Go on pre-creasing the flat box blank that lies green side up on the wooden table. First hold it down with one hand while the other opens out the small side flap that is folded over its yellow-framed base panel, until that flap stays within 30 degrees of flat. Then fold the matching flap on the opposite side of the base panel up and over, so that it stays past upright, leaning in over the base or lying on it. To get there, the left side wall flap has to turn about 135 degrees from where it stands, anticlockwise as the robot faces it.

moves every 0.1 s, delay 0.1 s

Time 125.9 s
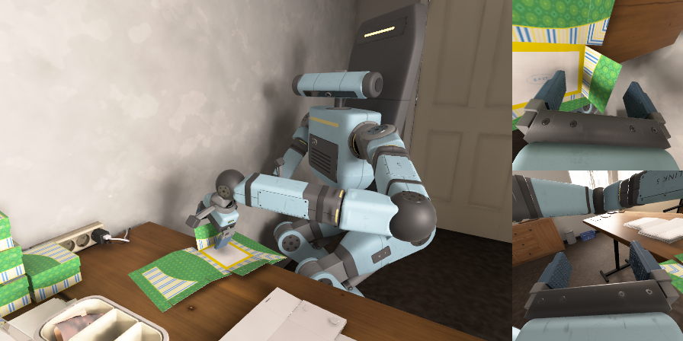C516 R539581464553486416415500447094e515627595 L468600445464588531440453564094e578566395

L497501497493499496500
hold
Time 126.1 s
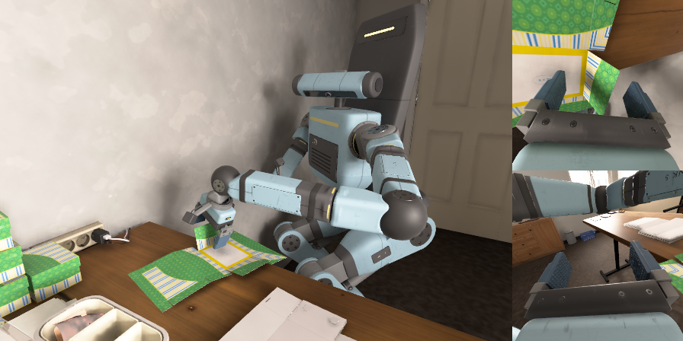C516 R539581464553486416415500447094e515627595 L467600444468592522436462567094e574565396

L500500500
hold
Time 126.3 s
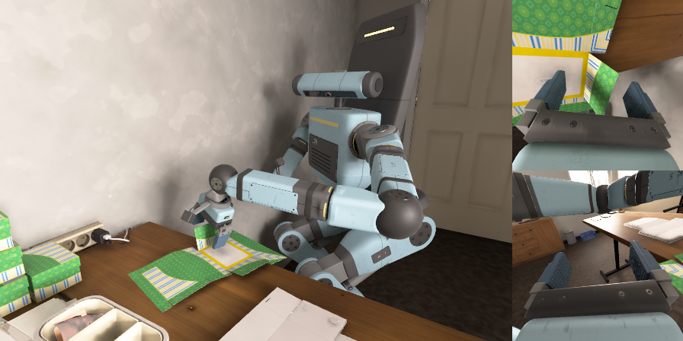C516 R539581464553486416415500447094e515627595 L466600443469593520436464568094e573565396

L501501498499500500500
L505507482495499498500
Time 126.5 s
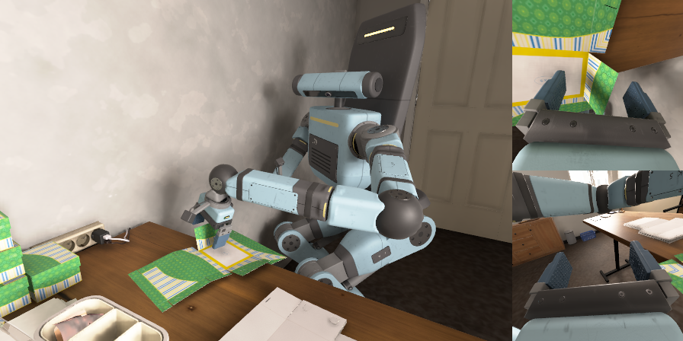C516 R539581464553486416415500447094e515627595 L466600443469593520436464568094e573565396

L508513467492498497500e511495496
L506511475494498498500e508495497
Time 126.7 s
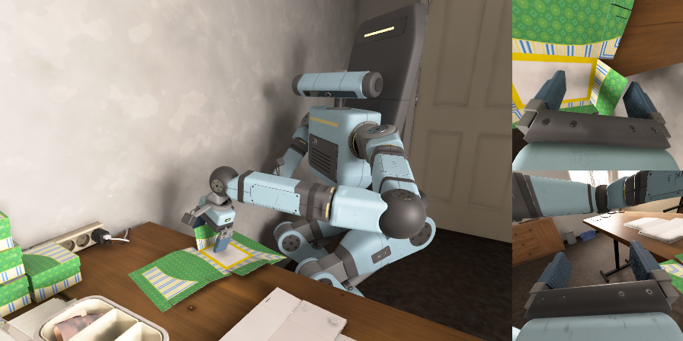C516 R539581464553486416415500447094e515627595 L468603438471595515434469569094e574565396

L503506491499499500496
L502501497504500505500
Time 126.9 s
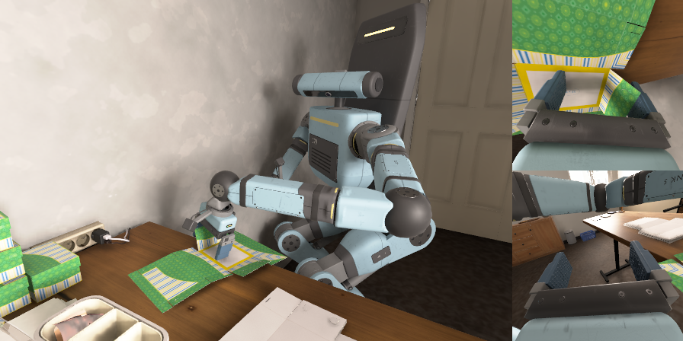C516 R539581464553486416415500447094e515627595 L469604434472595512433472569094e576564395

L504499496508500510488
L506499494510499512500
